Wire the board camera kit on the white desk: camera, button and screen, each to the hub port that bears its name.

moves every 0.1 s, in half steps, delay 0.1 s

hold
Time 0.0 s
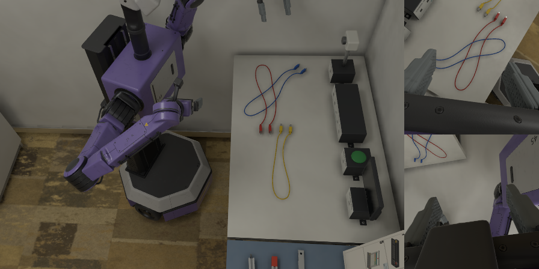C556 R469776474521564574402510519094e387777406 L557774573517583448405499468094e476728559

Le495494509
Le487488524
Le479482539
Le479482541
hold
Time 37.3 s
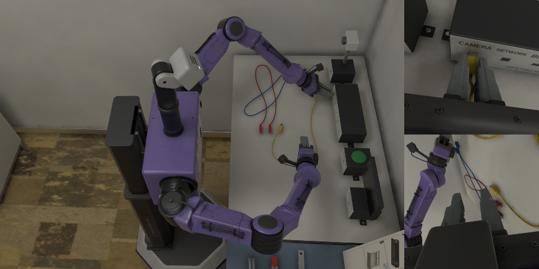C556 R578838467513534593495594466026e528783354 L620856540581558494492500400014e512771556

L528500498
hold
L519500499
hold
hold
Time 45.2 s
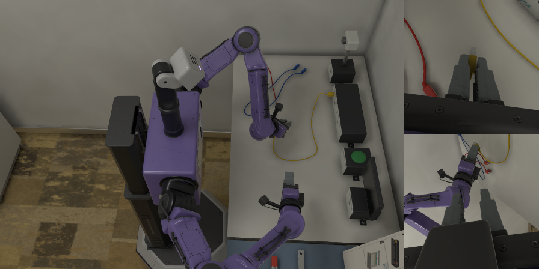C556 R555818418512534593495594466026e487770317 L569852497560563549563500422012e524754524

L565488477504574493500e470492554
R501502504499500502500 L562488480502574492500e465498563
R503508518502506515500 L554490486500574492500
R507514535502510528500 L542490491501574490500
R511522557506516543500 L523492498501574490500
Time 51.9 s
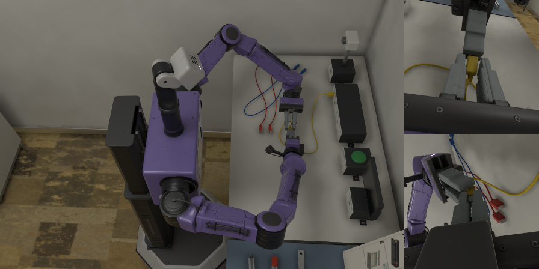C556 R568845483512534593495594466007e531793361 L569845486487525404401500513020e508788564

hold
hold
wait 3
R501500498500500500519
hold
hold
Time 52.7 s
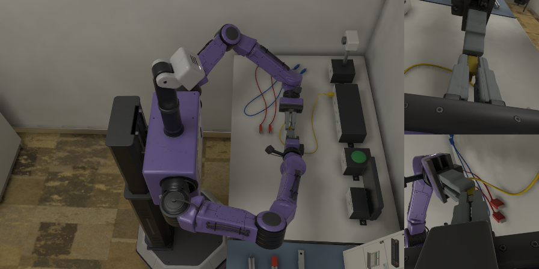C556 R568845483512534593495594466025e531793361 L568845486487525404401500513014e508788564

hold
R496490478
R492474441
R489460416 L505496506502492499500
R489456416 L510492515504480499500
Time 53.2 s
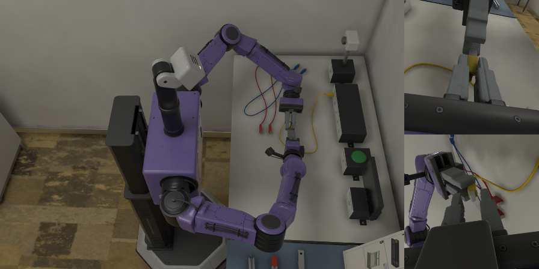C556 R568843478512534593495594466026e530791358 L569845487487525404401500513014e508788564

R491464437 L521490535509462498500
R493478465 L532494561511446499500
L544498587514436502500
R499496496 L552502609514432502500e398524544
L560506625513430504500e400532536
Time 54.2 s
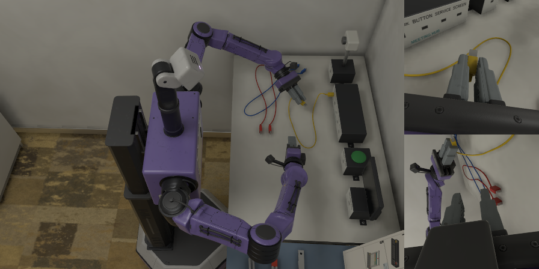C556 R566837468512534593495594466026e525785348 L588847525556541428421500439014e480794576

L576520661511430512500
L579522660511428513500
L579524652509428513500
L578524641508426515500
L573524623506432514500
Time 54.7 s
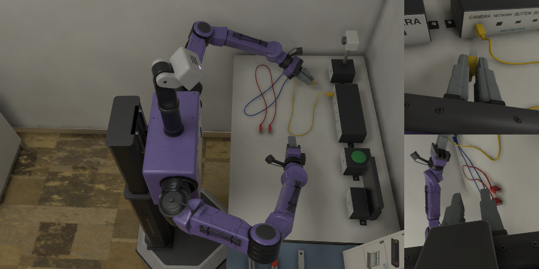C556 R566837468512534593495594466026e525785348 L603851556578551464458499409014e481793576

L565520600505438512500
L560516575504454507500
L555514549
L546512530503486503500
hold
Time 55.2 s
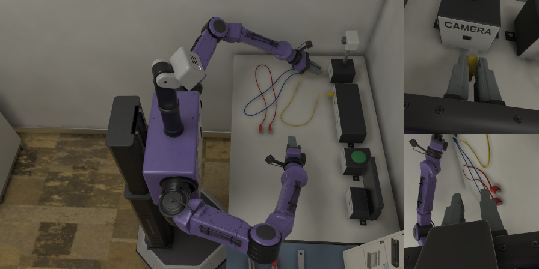C556 R566837468512534593495594466026e525785348 L616855574582557493491500400014e497785570

hold
L504502499500500500500
hold
hold
hold
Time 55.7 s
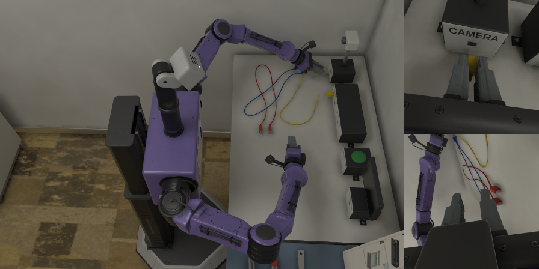C556 R566837468512534593495594466026e525785348 L618856574582557494492500400014e499785569

L508500500
L514500502
L516500502
L514500502
L513500499
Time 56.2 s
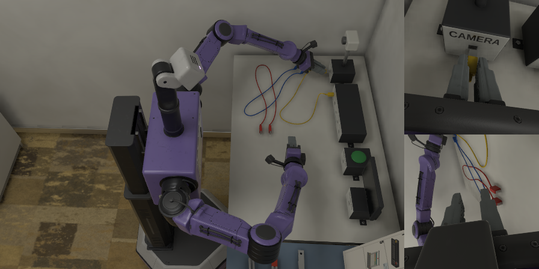C556 R566837468512534593495594466026e525785348 L620856575582557494492500400014e501786568

L513500498
L515500498
L518500497
L521500498
L524500496
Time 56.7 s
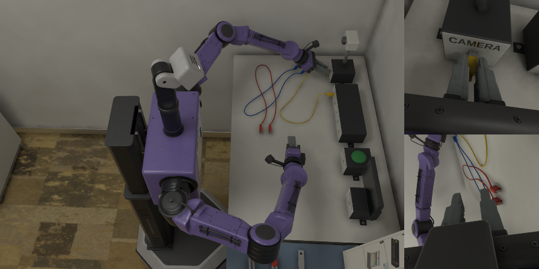C556 R566837468512534593496594466026e525785348 L622856575582557494492500400014e503787567

L524500496
L526500497
L526502495
hold
hold
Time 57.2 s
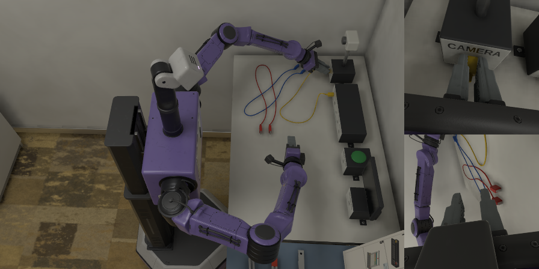C556 R566837468512534593496594466026e525785348 L624856575581558494492500400014e506787565

hold
hold
L511500497
L503500497
L499500498
L497500497
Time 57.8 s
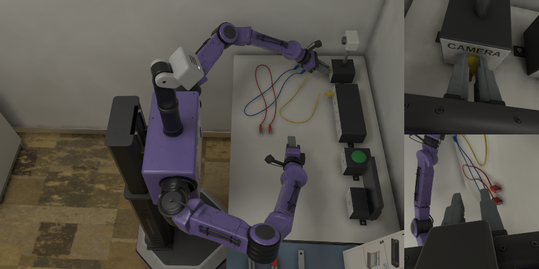C556 R566837468512534593496594466026e525785348 L624856575582557494493500400014e506787565

L496500499
L497500497
hold
L496500499
hold
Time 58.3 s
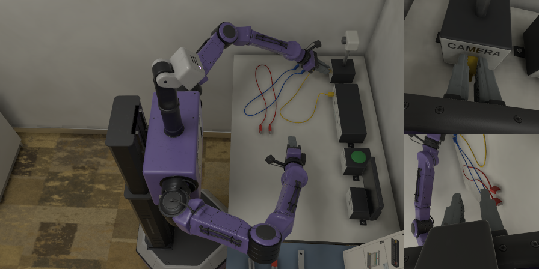C556 R566837467512534593495594466026e525785348 L624856575582557494493500400014e505787566

hold
L498498499500500500500 B500500500
R498498501
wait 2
R500500500
hold
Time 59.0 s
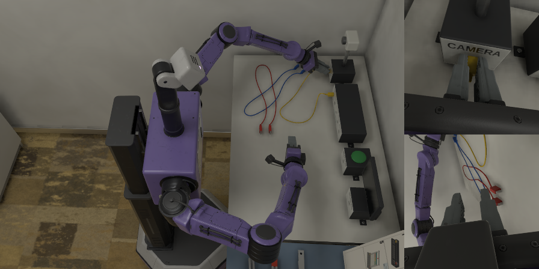C556 R566837468512534593495594466026e525785348 L624856575582557494493500400014e505787566

hold
hold
L500500500500500500515
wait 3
L496494501
L480470503499498498500
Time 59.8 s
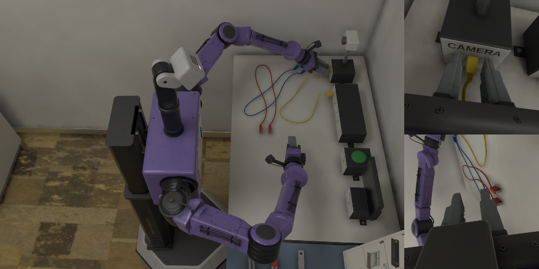C556 R566837468512534593495594466026e525785348 L624856575582557494493500400029e505787566

L462446508500492492527
L448434514499478481500
L438436520500462471500
L430448528501450467500
L419460535504440470500
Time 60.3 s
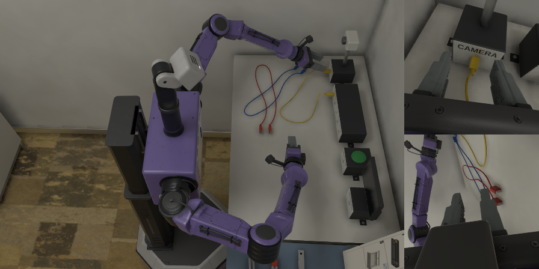C556 R566837468512534593495594466026e525785348 L616846577588547505505500400056e497779569

L409478543503436482500e485422479
L403494547501432496500
L408512546497432512500
L418526541491436523500
L435534531486444527500
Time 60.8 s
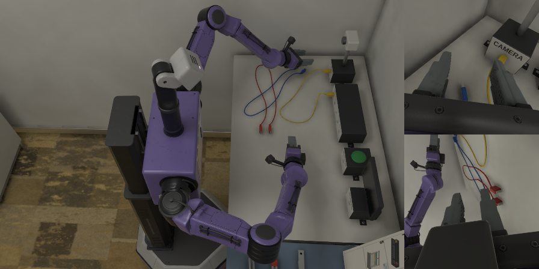C556 R566837468512534593495594466026e525785348 L599843585581541542546499411056e493764565

L453538520484454527500
L470536510486466521500
L482532503487476515500
L489522501
hold
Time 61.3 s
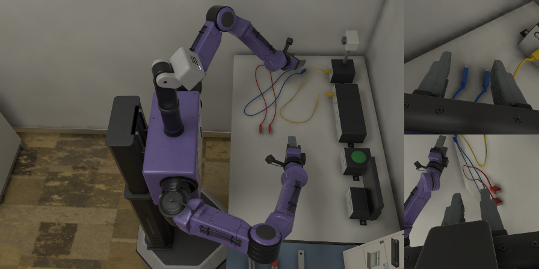C556 R566837468512534593495594466026e525785348 L592850588560556556568500427056e502756556

hold
hold
hold
L505516505502504501467
L507534510502508501500
L505542512
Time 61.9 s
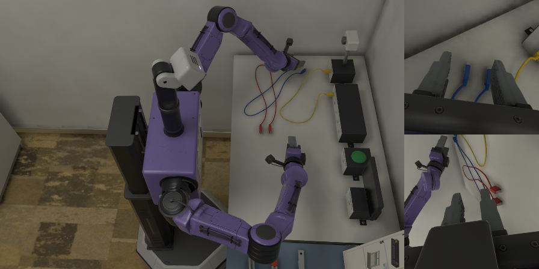C556 R566837468512534593495594466026e525785348 L591851588559558556569500428047e503756555

L504540507
L501536502
L500534500500500500494
L498528499
L500518500e508510500
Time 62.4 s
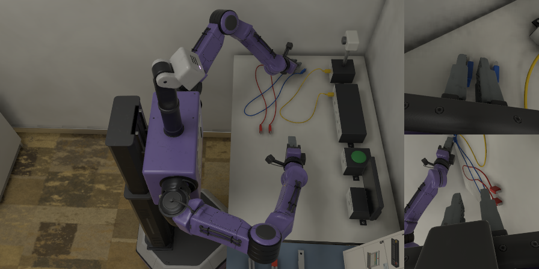C556 R566837468512534593495594466026e525785348 L592859590560558555567500426017e505763558

L500510500e505502497
hold
hold
L500500500500500500483
hold
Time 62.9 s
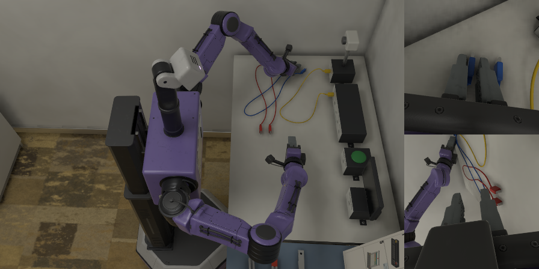C556 R566837468512534593495594466026e525785348 L592861590560558555567501426017e506764558

hold
hold
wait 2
L497478489497506503500
L496462476494514507500
L495456461488530513500
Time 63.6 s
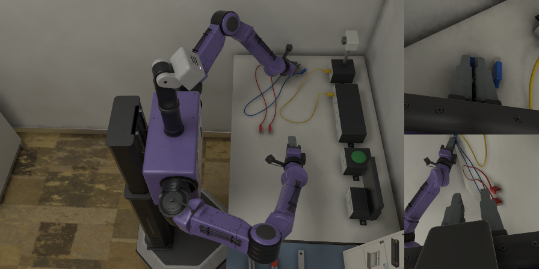C556 R567837468512534593495594466026e525785348 L592860589561558554566501425008e506764558

L491464450483542522500
L488474438482552528500
L487480430483558530500
L483482420487562532500
L480484411489564530500
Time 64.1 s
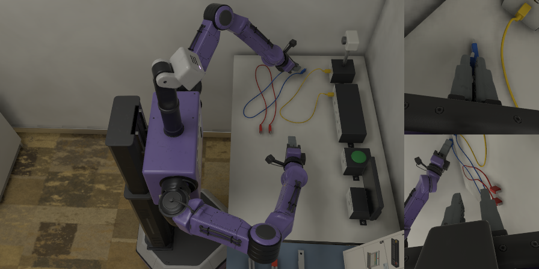C556 R566837468512534593495594466026e525785348 L590854578563573528540501408008e500753555

L476486402492566529500
R500500500499500502500 L473490392495568526500
R499500502500502515500 L471492384497568518500
R501502504502504530500 L470492379499570512500
R504504507503506549500 L470494373499570504500
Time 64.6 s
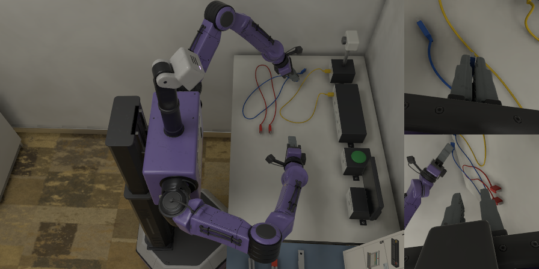C556 R566837468510535593489594466026e526784349 L584851556555584495491501400008e500743544

R506504508504508559500 L471494369497572495500
R508504509504508568500 L472494365495570488500e453522555
R509504507503510570500 L472494365491568481500e451538569
R509502505501510571500 L473490368486566475500
R509502505499510570500 L472490371479564471500
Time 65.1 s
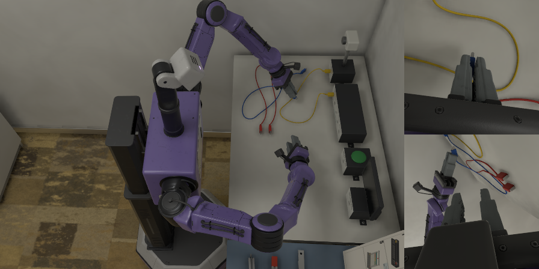C556 R568838469501534594452582470026e527780354 L579850532552580470450500413008e494744551

R509504505496510572500 L473488376475562470500
R509504505494510571500 L474488380469560470500
R509504507492510571500 L474486387466558472500
R508504509492510571500 L473486390462556473500
R505506512490510570500 L473482397460554474500
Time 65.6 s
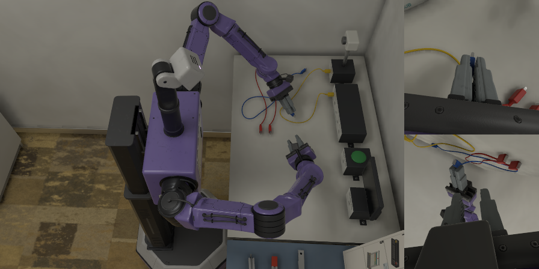C556 R570839470490535593414544474026e530776364 L573848506545559433417500444008e486764568

R504508516488510570500 L473482405457550477500
R501508517488508563500 L477482421458546480500
R499510518488506555500 L478484438461538485500
R496512528493504538500 L482486453468530489500
R494514536 L487488465475524493500
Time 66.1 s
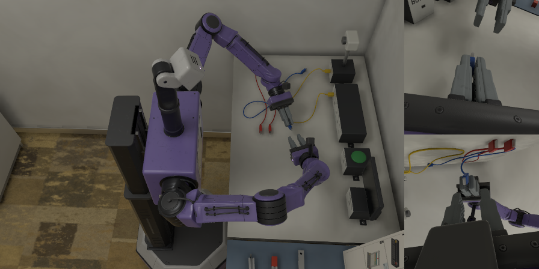C556 R570841474480535592403503477026e532777373 L568844490526533409404500472008e490782572

R493512531 L492492477485514496500
hold
L497498495496502499500
hold
hold
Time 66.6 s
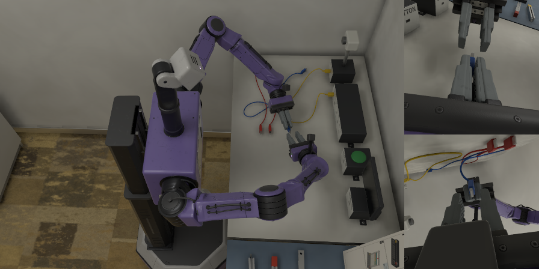C556 R569842478479534592403500478026e532778376 L567844487521526406402500478008e493783571

hold
R498504516500502500496
R493510531500502500488
R492510535
R494508527
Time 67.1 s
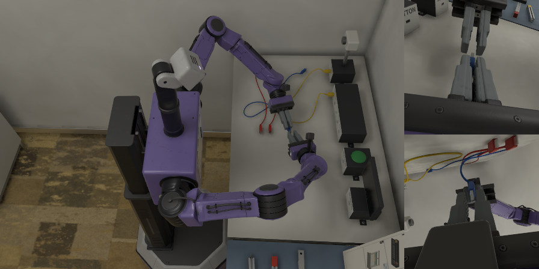C556 R569844482480534592402500478014e533779378 L567843487521526406402500478008e493783571

R496504513
hold
hold
R500500500500500500486
hold
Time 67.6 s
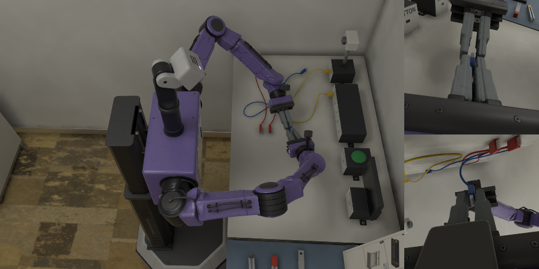C556 R568844483480534592402500478014e533780379 L567843487521526406402500478008e493783571

R500500500
hold
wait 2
L500498500500500500526
hold
hold
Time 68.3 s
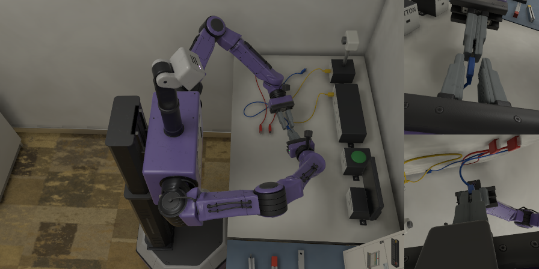C556 R568844483480534592402500478003e533780379 L567843487521526406402500478034e493783571

hold
R500500500504492478500 L501502498
R500500500513478441500
R500500500521464404500 L501504498502500501500
R498500499527456383500 L501504498
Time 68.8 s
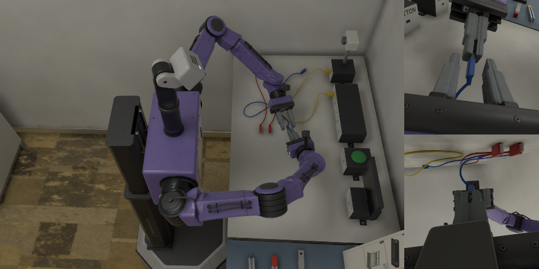C556 R568844483480535592405518473003e533780379 L567844487521526406402500478034e493783571

R498498499529452375500 L499504498
R501500498530452373500 L499504498502500499500
R500500500531450371500 L499504498
R501500498531452371500 L501504498502502501500
R500500500525460391500 L501504498502502501500
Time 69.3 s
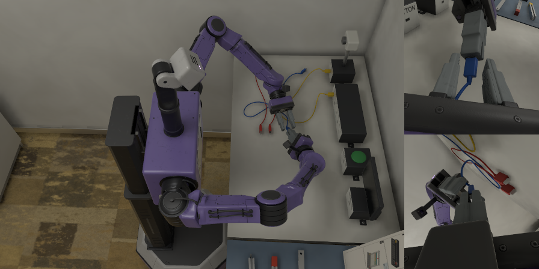C556 R568844483479535592466585460003e533786375 L567844487521527406402501478034e494783571

R501500498516474430500 L501502498
hold
hold
hold
hold
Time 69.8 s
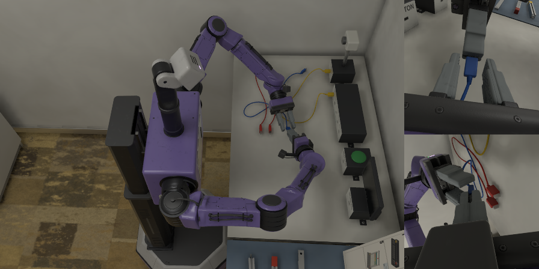C556 R568844483480535591507594466003e533789373 L567845486520528406402500479034e495783571

L502498501500498500495
L501498502499498502488
hold
hold
hold
